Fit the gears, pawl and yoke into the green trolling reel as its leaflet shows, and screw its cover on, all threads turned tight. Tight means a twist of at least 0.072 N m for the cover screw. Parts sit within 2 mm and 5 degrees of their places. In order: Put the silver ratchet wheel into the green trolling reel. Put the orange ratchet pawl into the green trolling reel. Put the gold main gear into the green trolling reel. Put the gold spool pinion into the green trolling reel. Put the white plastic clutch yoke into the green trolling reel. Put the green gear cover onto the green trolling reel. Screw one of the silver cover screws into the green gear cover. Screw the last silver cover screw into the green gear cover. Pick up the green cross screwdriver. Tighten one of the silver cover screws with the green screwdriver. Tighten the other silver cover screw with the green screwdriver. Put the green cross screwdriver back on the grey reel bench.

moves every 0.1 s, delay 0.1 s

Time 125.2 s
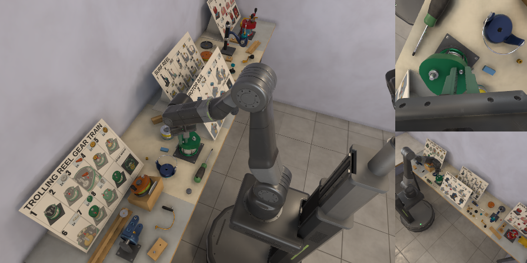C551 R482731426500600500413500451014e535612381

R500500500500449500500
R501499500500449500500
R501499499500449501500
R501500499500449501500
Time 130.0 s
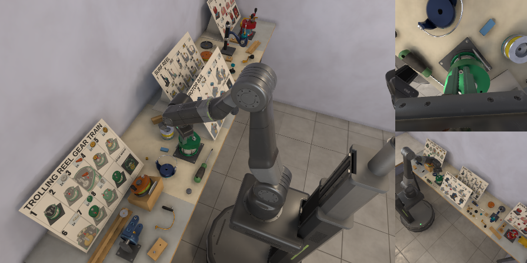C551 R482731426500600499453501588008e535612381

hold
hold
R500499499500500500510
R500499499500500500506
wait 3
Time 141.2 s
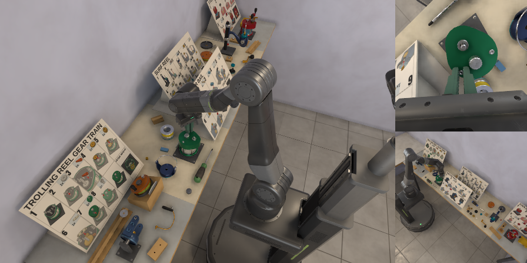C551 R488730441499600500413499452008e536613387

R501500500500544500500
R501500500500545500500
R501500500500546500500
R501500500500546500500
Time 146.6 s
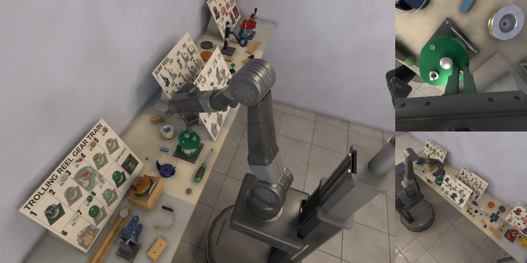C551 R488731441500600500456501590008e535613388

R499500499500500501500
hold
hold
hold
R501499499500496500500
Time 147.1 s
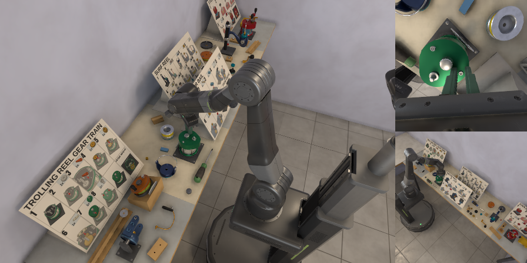C551 R488731441500600500456500590014e535613388

R501499499500489500500
R501499500500478500500
R501499500500464500500
R501500499500455500500
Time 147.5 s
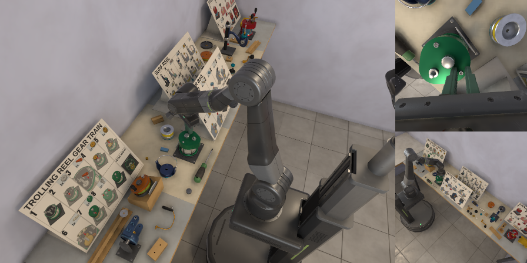C551 R488731441500600499440500580014e535613388

R501500499500452500500
R501499499500452501500
R500499500500453501500
R500499500501453500500
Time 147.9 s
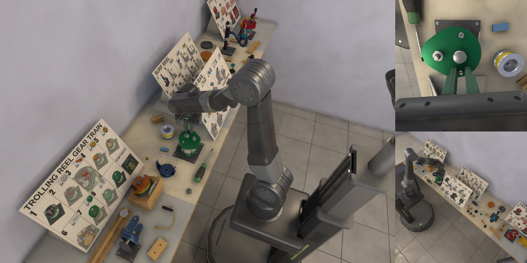C551 R488731441500600499402500521014e535613388

R501500499501452500500
R501500499500463500500
R501499500500483500500
hold
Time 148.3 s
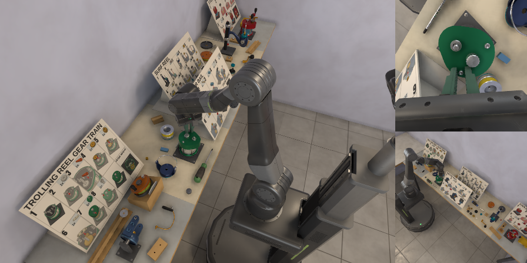C551 R488731441500600500410500456014e535613388

hold
R500500499
hold
R500499499500500500486
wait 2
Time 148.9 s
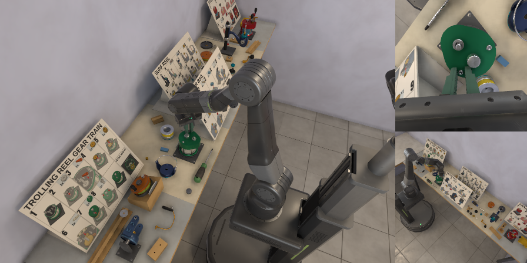C551 R488731441500600500412500453014e535613388

hold
hold
hold
R500500499500504500500
R500500499500523500500
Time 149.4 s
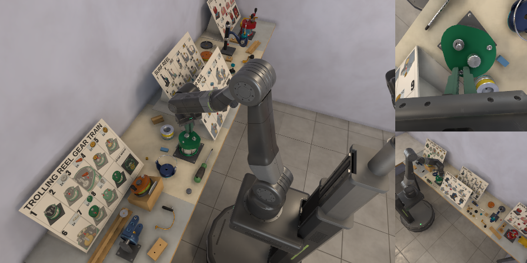C551 R488731441500600500412500453008e535613388

R500500499500542500500
R500500499500550500500
R500500499500552500500
R500500499500552501500
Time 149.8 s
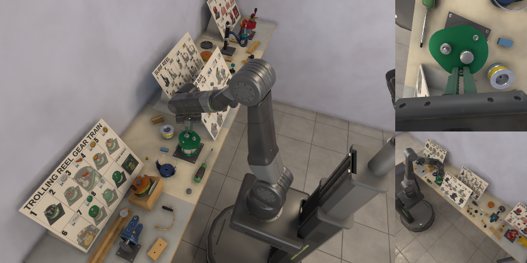C551 R488731441500600500400500505008e535613388

R500500499500552501500
R500500499500553500500
R500500499500549500500
R500500499500530500500
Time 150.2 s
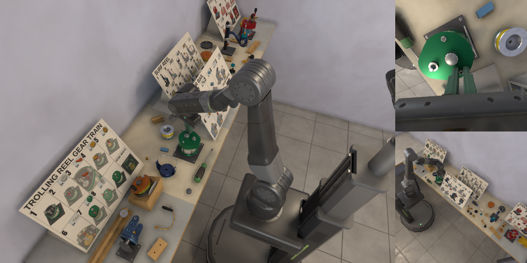C551 R488731441500600500435500576008e535613388

hold
hold
hold
R500500499500500501510
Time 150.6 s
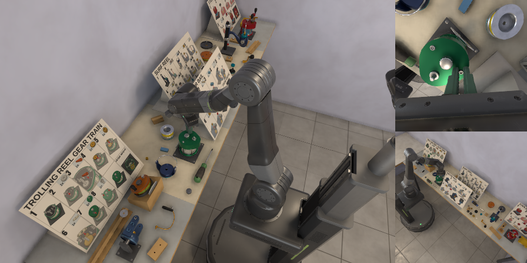C551 R488731441501600500457500590008e535613388

R500500499500500501506
hold
hold
hold
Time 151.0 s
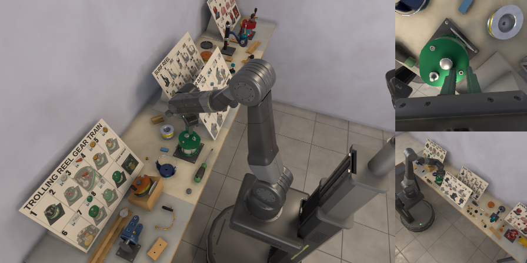C551 R488731441500600500457500590018e535613388

hold
R501499500500496500500
R501499500500489500500
R501499499500477500500
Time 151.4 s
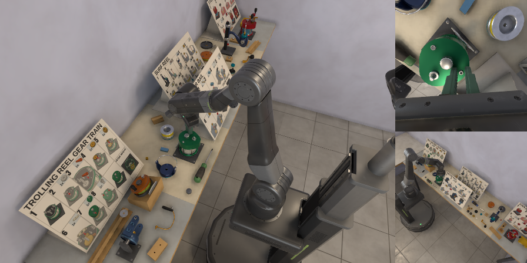C551 R488731441500600500453500588014e535613388

R500499499500463500500
R500499499500455500500
R501500500500452500500
R501500500500452500500
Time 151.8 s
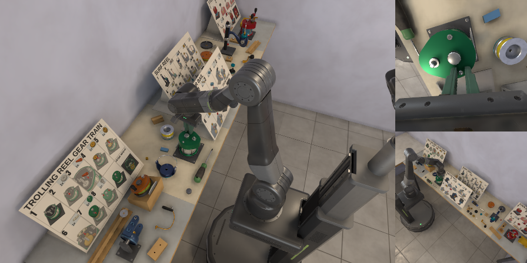C551 R488731441500600500408500539014e535613388

R501499499500452500500
R500499499500452500500
R500500499500452500500
R501500499500463500500
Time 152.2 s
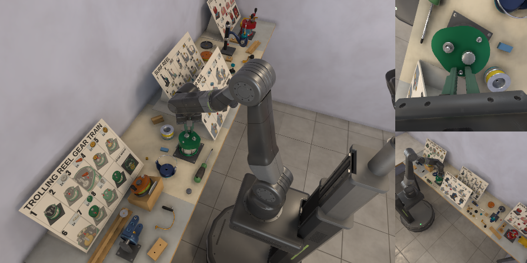C551 R488731441500600500403500475014e535613388

R501499499500482500500
hold
hold
hold
R501500500500501500486
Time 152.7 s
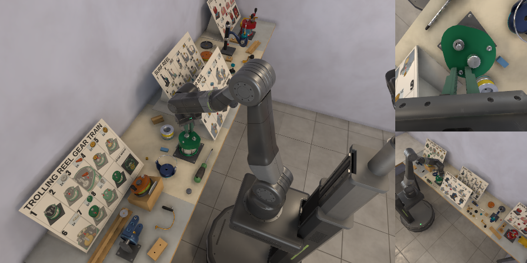C551 R488731441500600500412500452014e535613388

hold
hold
hold
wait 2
R500499499500512500500
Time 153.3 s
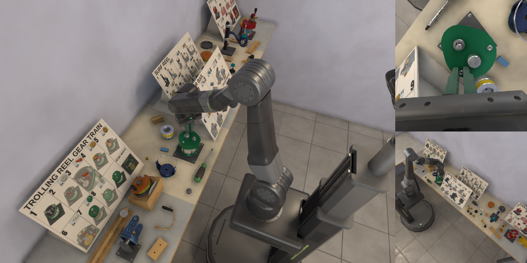C551 R488731441500600500412500452008e535613388

R500499499500533500500
R500499499500547500500
R500499499500551500500
R500499499501552500500
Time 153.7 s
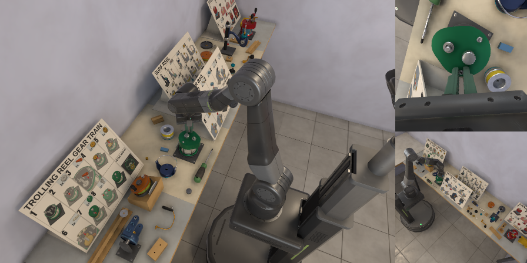C551 R488731441500600499400500494008e535613388

R500499499501552500500
R500499499500552501500
R500499499500553501500
R500499499500540500500
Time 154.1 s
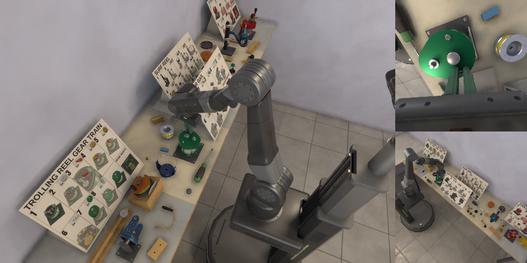C551 R488731441500600500426500568008e535613388

R500499499500518500500
hold
hold
R500499499500500500510
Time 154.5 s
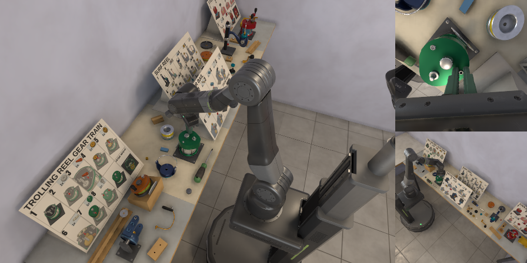C551 R488731441501600500456500590008e535613388

R500499499500500500506
hold
R500499499500500501500
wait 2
R501499500500499500500
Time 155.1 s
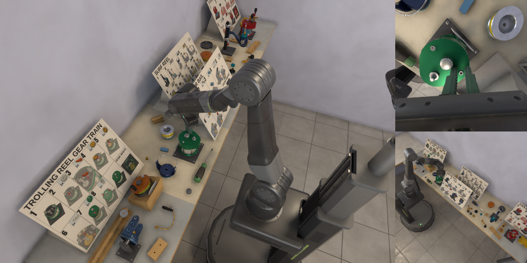C551 R488731441500600500456500590014e535613388

R501499500500493500500
R501500499500484500500
R501500499500470500500
R500499499500458500500
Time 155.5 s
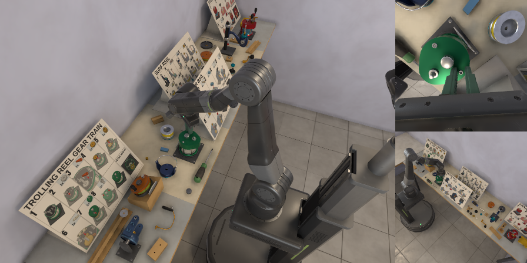C551 R488731441500600500445500584014e535613388

R500499500500453500500
R501500499500452500500
R501500499500452500500
R501499499500453500500
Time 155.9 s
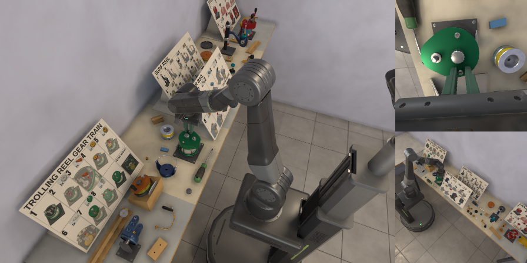C551 R488731441500600500405500530014e535613388

R501499500500453500500
R500499500500455500500
R500499499500472500500
hold
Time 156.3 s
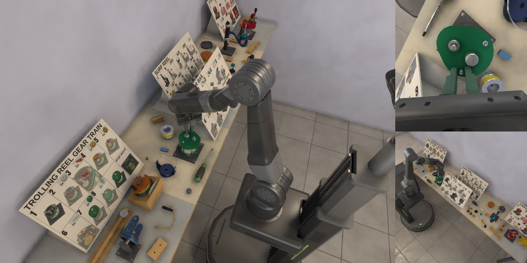C551 R488731441500600500409500459014e535613388

hold
R501500500
hold
hold
R500499499500500501486
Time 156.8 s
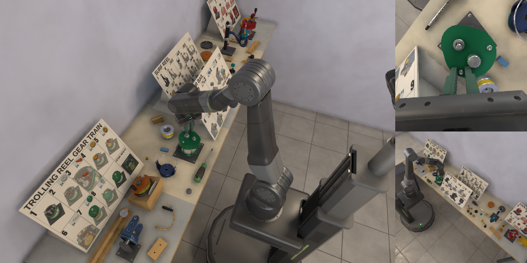C551 R488731441500600500412500453014e535613388

hold
hold
hold
hold
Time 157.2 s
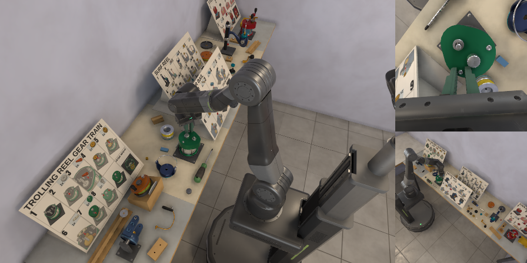C551 R488731441500600500412499452009e535613388

hold
R500500499500512500500
R500500499500533500500
R500500499500548500500
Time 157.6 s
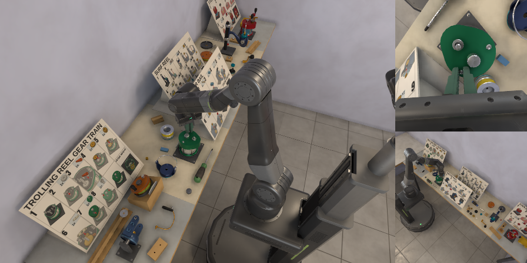C551 R488731441500600500409500459008e535613388

R500500499500552500500
R500500499500552500500
R500500499500552500500
R500500499500552500500
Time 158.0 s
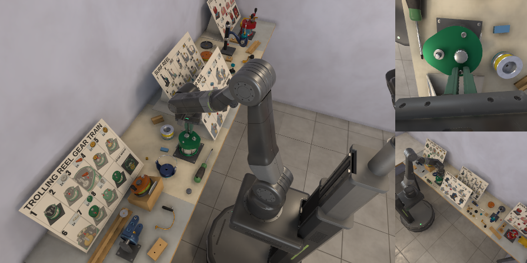C551 R488731441500600500406500534008e535613388

R500500499500552500500
R500500499500540500500
R500499499500519501500
hold
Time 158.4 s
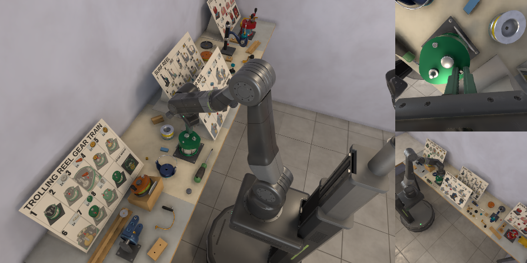C551 R488731441500600500453500588008e535613388

hold
R500499499500500500510
R500499499500500500506
hold
hold
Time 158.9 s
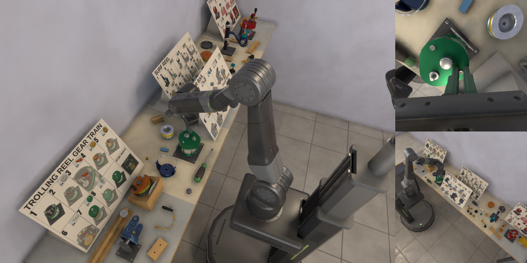C551 R488731441500600500457500590008e535613388

R501500499500499500500
R501500500500493500500
R501500500500484500500
R500499499500470500500
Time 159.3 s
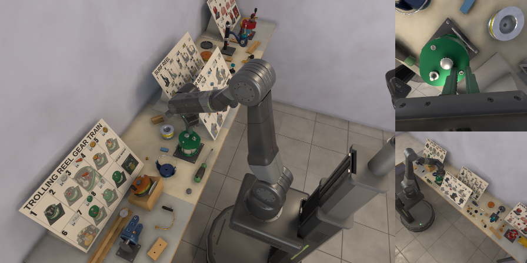C551 R488731441500600500453500588014e535613388

R500499499500458500500
R501499500500453500500
R501500500500452500500
R501500499500452500500
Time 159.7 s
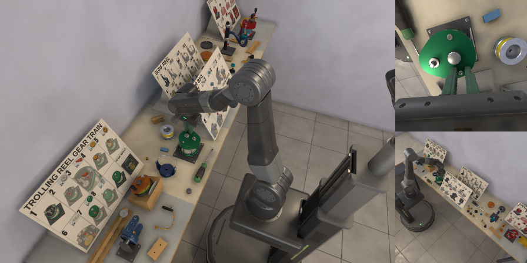C551 R488731441500600500412500547014e535613388

R501499499500452500500
R500499499500452500500
R500499499500455500500
R501500500500472500500
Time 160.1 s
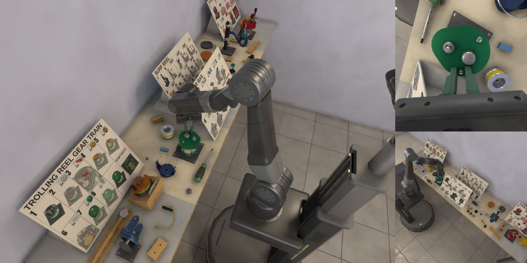C551 R488731441500600500403500475014e535613388

hold
hold
R500499499
R500499499500500500486
hold
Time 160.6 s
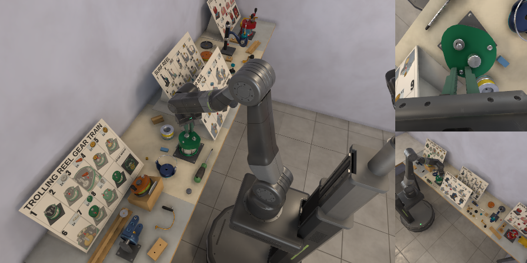C551 R488731441500600500412500452014e535613388

hold
hold
hold
hold
R500499499500504501500
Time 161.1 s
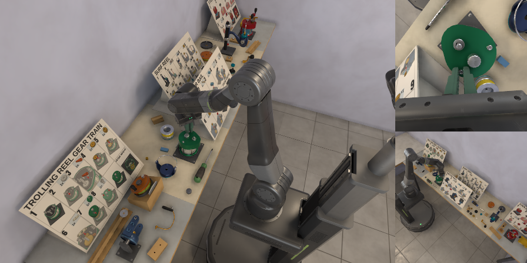C551 R488731441500600500412500452008e535613388

R500499499500522501500
R500499499500542500500
R500499499500551500500
R500499499500552500500
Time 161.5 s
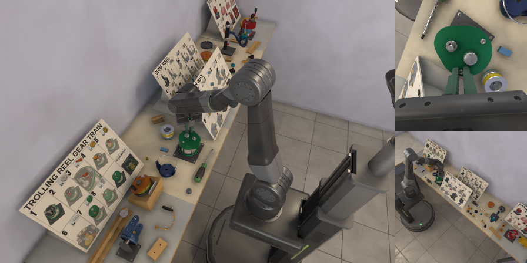C551 R488731441500600500401500484008e535613388

R500499499500552500500
R500499499500552500500
R500499499500552500500
R500499499500549501500
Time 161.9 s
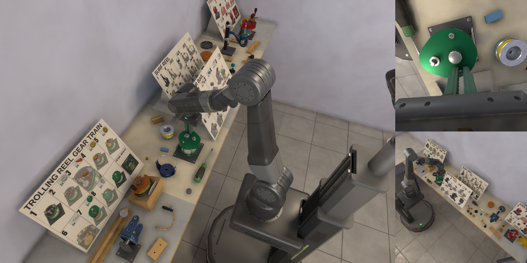C551 R488731441500600500420501560008e535613388

R500499499500530501500
R500499499500510500500
hold
hold
